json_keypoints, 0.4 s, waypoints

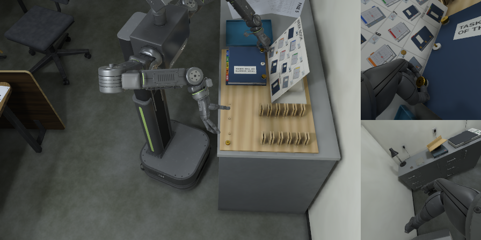R 496 -343 517, 83 20 -53, -4 -91 -41, 81, tips 13 -10 103, 18 89 104, 3 90 105, -11 90 102, -24 88 86. L 409 534 45, -1 2 -100, -96 27 2, 11, tips 15 -23 91, 14 -55 92, 5 -38 53, -8 -35 47, -18 -35 43. Base. Camera 765 -1049 1624, -31 48 -82, 89 44 -8
{"right": {"points": [396.8, -366.5, 580.1, 498.1, -296.9, 537.3, 493.6, -388.5, 496.0], "thumb": [12.5, -10.4, 103.3], "index": [17.8, 89.0, 104.3], "middle": [3.3, 89.6, 105.3], "ring": [-10.6, 89.9, 102.2], "little": [-23.6, 87.9, 85.7]}, "left": {"points": [410.8, 531.3, 165.2, 394.2, 537.8, 45.5, 424.1, 529.4, 44.9], "thumb": [14.7, -22.7, 90.7], "index": [14.4, -54.7, 91.7], "middle": [5.5, -37.9, 52.9], "ring": [-8.2, -35.1, 47.2], "little": [-18.2, -34.7, 43.0]}, "base": [0.0, 0.0, 0.000]}

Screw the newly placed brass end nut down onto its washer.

{"right": {"points": [396.8, -366.9, 579.9, 498.1, -297.2, 537.2, 493.6, -388.7, 495.7]}, "left": {"points": [410.4, 529.9, 164.8, 401.5, 538.6, 45.0, 417.9, 527.0, 44.6], "thumb": [16.4, -41.2, 81.9], "index": [18.4, -37.0, 81.6], "middle": [5.5, -37.4, 53.0], "ring": [-8.3, -35.3, 47.0], "little": [-17.5, -34.0, 43.7]}, "base": [0.0, 0.1, 0.000]}
